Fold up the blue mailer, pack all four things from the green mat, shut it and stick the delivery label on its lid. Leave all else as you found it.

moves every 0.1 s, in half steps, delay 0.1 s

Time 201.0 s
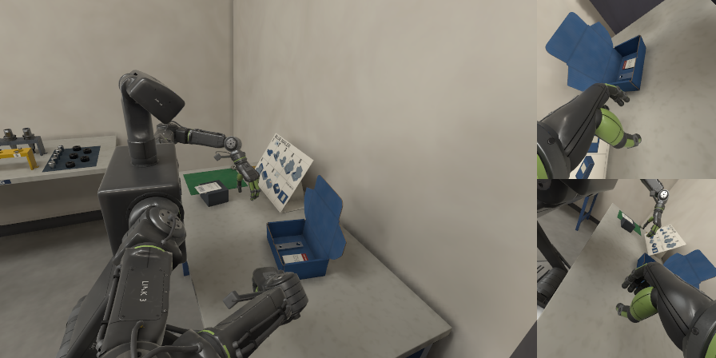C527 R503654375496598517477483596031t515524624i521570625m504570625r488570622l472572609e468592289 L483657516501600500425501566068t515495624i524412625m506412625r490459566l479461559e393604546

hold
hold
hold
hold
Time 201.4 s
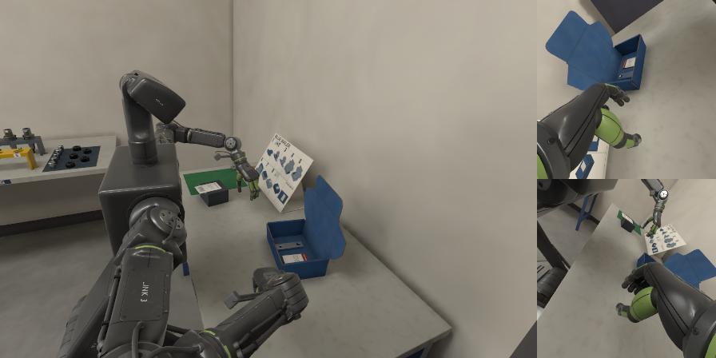C527 R503654375496598517477483596031t515524624i521570625m504570625r488570622l472572609e468592289 L483658517500600500425500566068t515495624i524412625m506412625r490459566l479461559e393604546

L499498498
hold
hold
hold
B500503498
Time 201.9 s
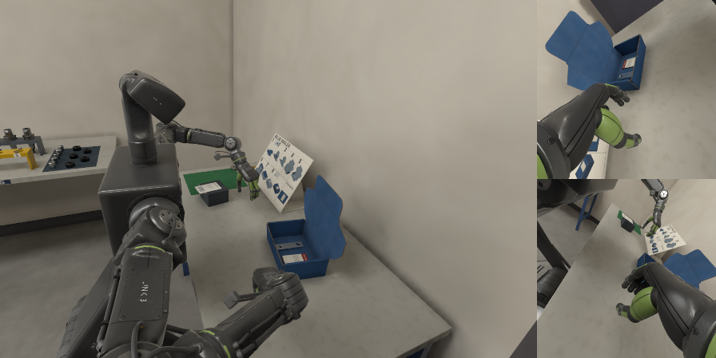C527 R503654375496598517477483596031t515524624i521570625m504570625r488570622l472572609e468592289 L483658516500600500425500566068t515495624i524412625m506412625r490459566l479461559e393604546

B499511493
B497522486
L496502506 B496534479
L494502510497500499500 B496544474
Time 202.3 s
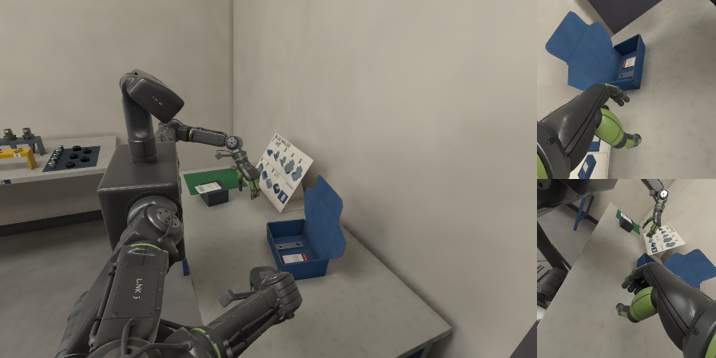C527 R497654381497598517482482597031t515524624i521570625m504570625r488570622l472572609e459592295 L484657522500600500428500570068t515495624i524412625m506412625r490459566l479461559e395604555

B495552469
B495557466
B495559464
B495558465
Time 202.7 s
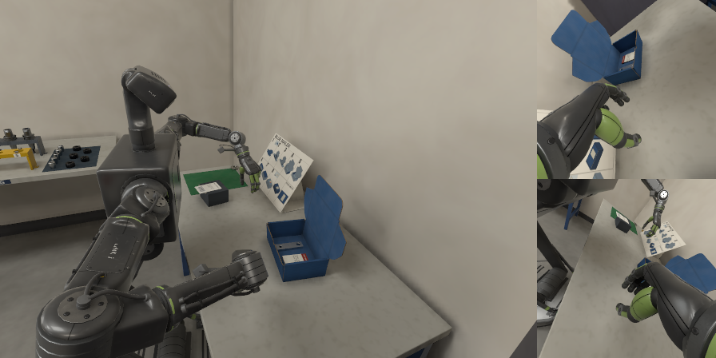C527 R485654395498598517491483598031t515524624i521570625m504570625r488570622l472572609e438592313 L484658537500600499435501576068t515495624i524412625m506412625r490459566l479461559e399604578

B495555467
B496550470
B496541474
B497531480
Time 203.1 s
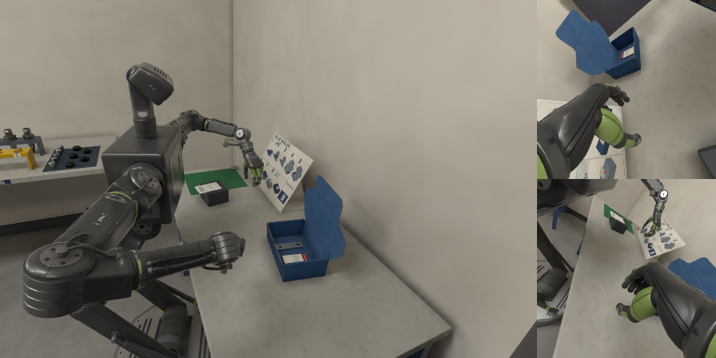C527 R474654409500599517500483599031t515524624i521570625m504570625r488570622l472572609e420592332 L487658551500600499442501581068t515495624i524412625m506412625r490459566l479461559e406604600

B498520488
hold
hold
hold
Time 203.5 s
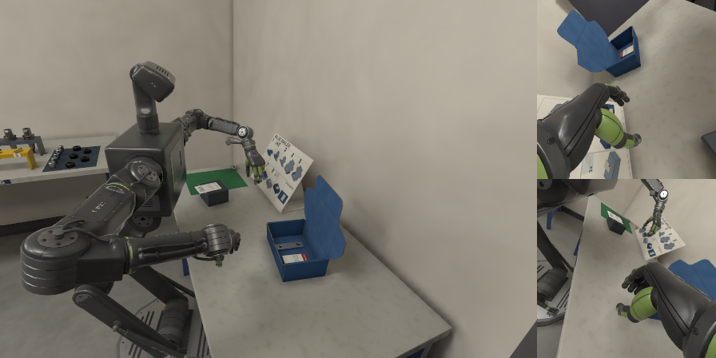C527 R472654412500599517502483598031t515524624i521570625m504570625r488570622l472572609e416592337 L488658554500600499444501583068t515495624i524412625m506412625r490459566l479461559e408604604

hold
hold
hold
hold
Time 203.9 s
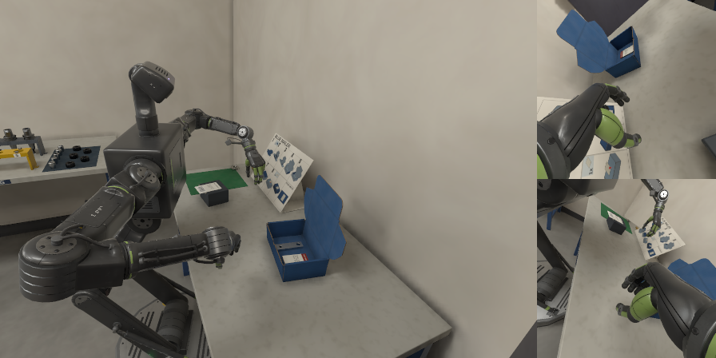C527 R473654412500598517502483598031t515524624i521570625m504570625r488570622l472572609e417592337 L488658553500600499444501583068t515495624i524412625m506412625r490459566l479461559e408604604

hold
hold
L491500536502484499500
L482504576504470498500
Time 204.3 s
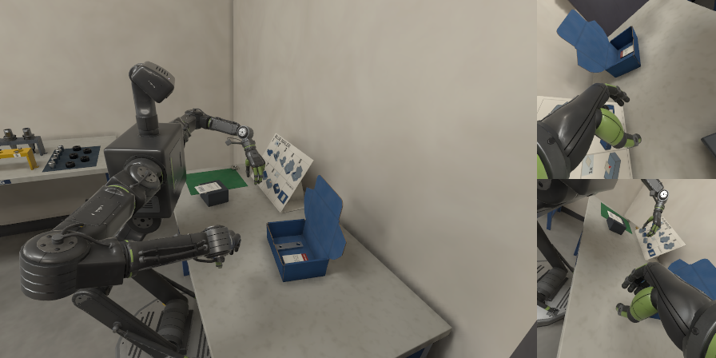C527 R473654412500598517502483598031t515524624i521570625m504570625r488570622l472572609e417592337 L488658556500600499440501580068t515495624i524412625m506412625r490459566l479461559e406601604

L478504596504464498500
L477504594503462496500
L479504593504462496500
L480504590505462497500
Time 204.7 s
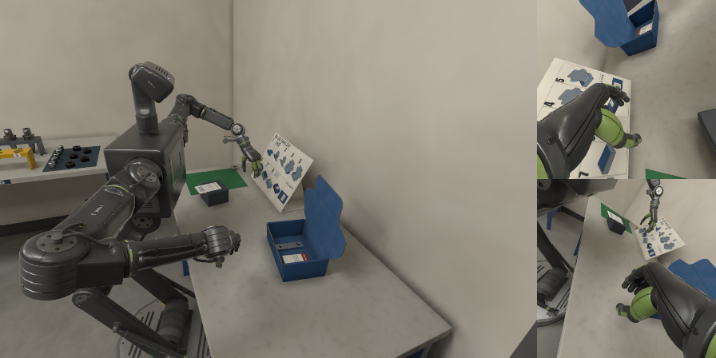C527 R472654412500598517502483598031t515524624i521570625m504570625r488570622l472572609e417592337 L483659576502600502420501561068t515495624i524412625m506412625r490459566l479461559e396583602

L480502590504462498500
L479504593504464498500
L479504593505464497500
L480504590505462497500
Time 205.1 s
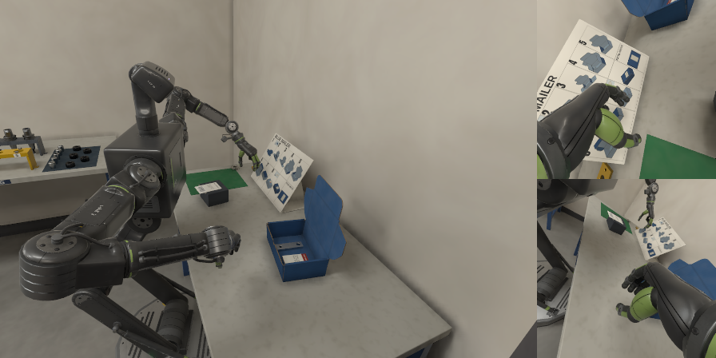C527 R472654412500598517502483598031t515524624i521570625m504570625r488570622l472572609e417592337 L479660599503600506406501533068t515495624i524412625m506412625r490459566l479461559e391576600

L480504590504462498500
L482504589504464498500
L480504590506464499500
L480504590506462499500
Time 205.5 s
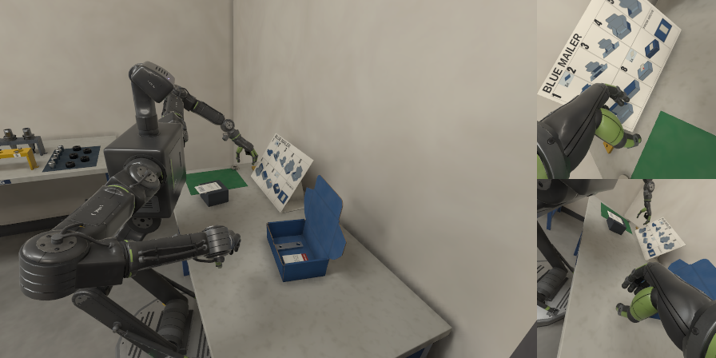C527 R472654412500598517502483598031t515524624i521570625m504570625r488570622l472572609e417592337 L475662616502600508400502509068t515495624i524412625m506412625r490459566l479461559e389574598

L480504590505462497500
L484504590505464497500
L492508591504464498500e529500505
L505512591504466498500
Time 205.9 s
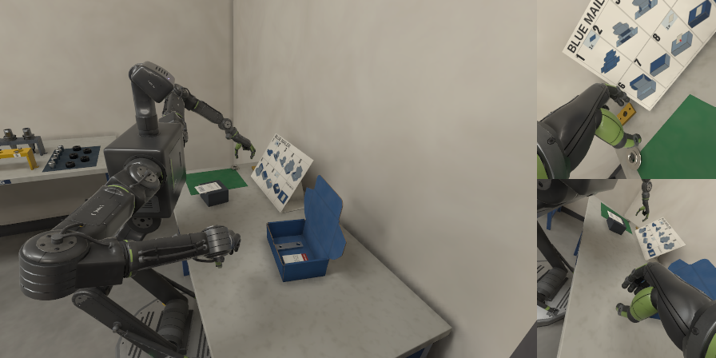C527 R472654412500598517502483598031t515524624i521570625m504570625r488570622l472572609e417592337 L472664639501599511403503478068t515495624i524412625m506412625r490459566l479461559e392574599

L531518585504478498500
L557526574
L578532562
L579532550
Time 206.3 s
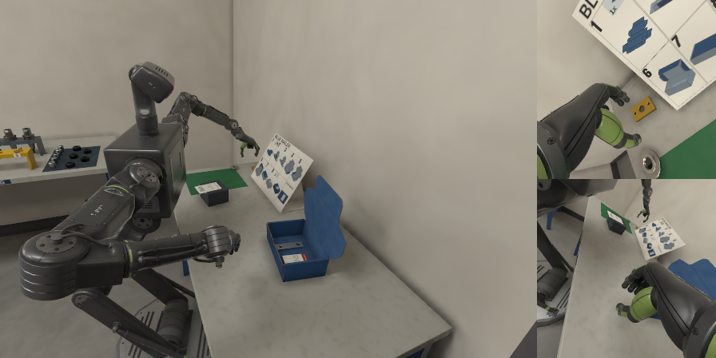C527 R472654412500599517502483598031t515524624i521570625m504570625r488570622l472572609e417592337 L485669654501599512404504472068t515495624i524412625m506412625r490459566l479461559e402591604

L547522528503498501500
L517508507
L504494498
hold
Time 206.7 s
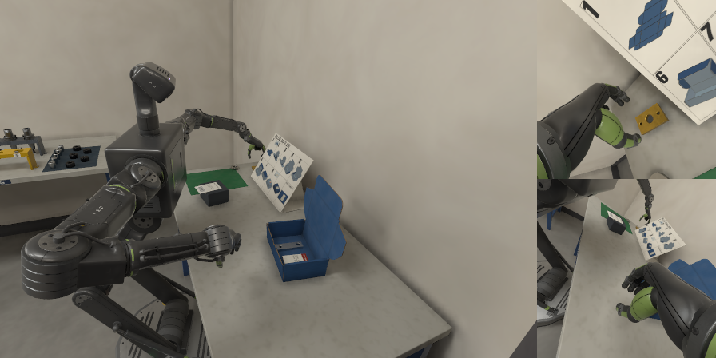C527 R473654412500599517502483598031t515524624i521570625m504570625r488570622l472572609e417592337 L489672657500599513404504471068t515495624i524412625m506412625r490459566l479461559e406604604

hold
L499498498500500500500
L502510495
L503530492500498500500
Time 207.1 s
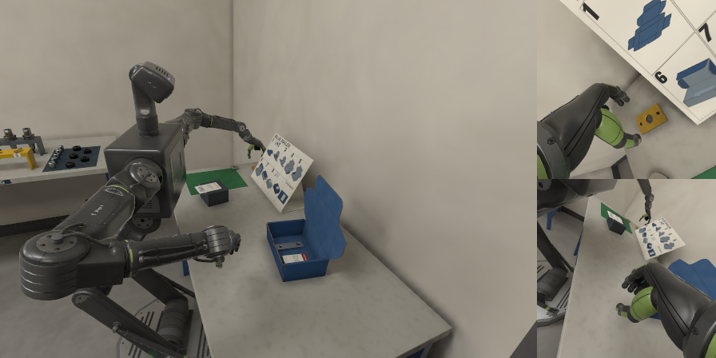C527 R472654412500599517502483598031t515524624i521570625m504570625r488570622l472572609e417592337 L489672657500599513404504471068t515495624i524412625m506412625r490459566l479461559e406604604

L504548489
L505550491500498500500
L503550492
L500550496
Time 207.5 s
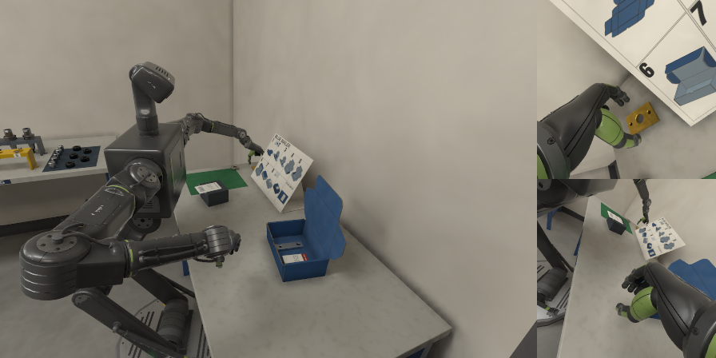C527 R472654412500599517502483598031t515524624i521570625m504570625r488570622l472572609e417592337 L490683655500599513405504470068t515495624i524412625m506412625r490459566l479461559e408611604

L499546498
L501534497
L501520497
hold
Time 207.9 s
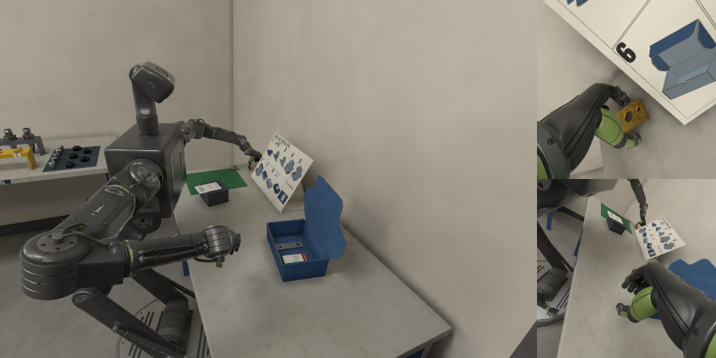C527 R473654412500599517502483598031t515524624i521570625m504570625r488570622l472572609e417592337 L490691655500599513405504470069t515496624i524412625m506412625r490459566l479461559e410617602

hold
hold
L500502500t499499500
L500506500t499499501
hold
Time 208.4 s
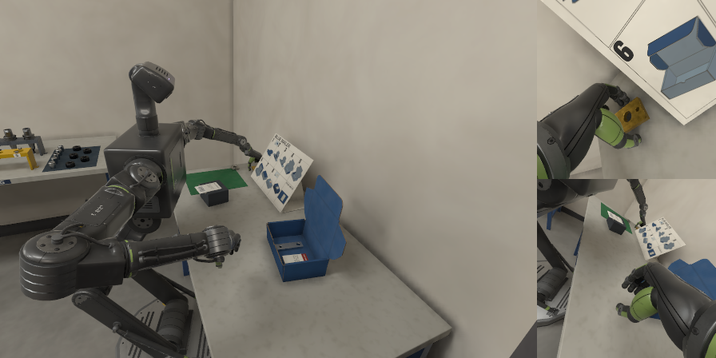C527 R472654412500598517502483598031t515524624i521570625m504570625r488570622l472572609e417592337 L490691655500599513405504470069t515496624i524412625m506412625r490459566l479461559e410617602

L497506499
hold
Lt500498500
Lt500496500i500505500m500505500
L498502501t500497500
L500496500t500496500i500505500m500505500
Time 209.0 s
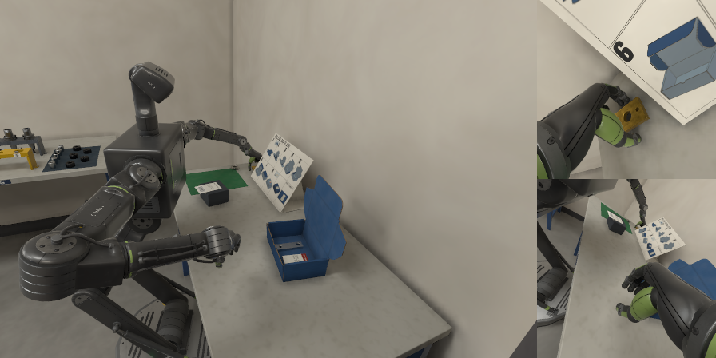C527 R472654412500598517502483598031t515524624i521570625m504570625r488570622l472572609e417592337 L490691655499599513405503470065t515494625i524414625m506414625r490459566l479461559e410617602

L500496500i500505500m500505500
Lt500496500i500505500m500505500
Lt500496500i500505500m500501500
Li500499500m500499500
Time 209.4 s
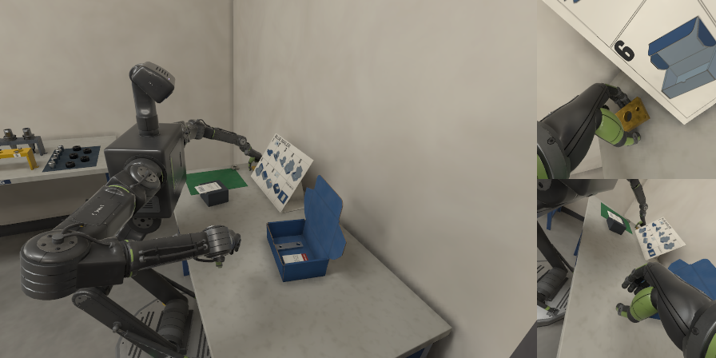C527 R473654412500599517502483598031t515524624i521570625m504570625r488570622l472572609e417592337 L490691655500599513405504470056t515491625i524420625m506419625r490459566l479461559e409617603

Lt500496500
Lt500496500
Lt500496500
Lt500496500
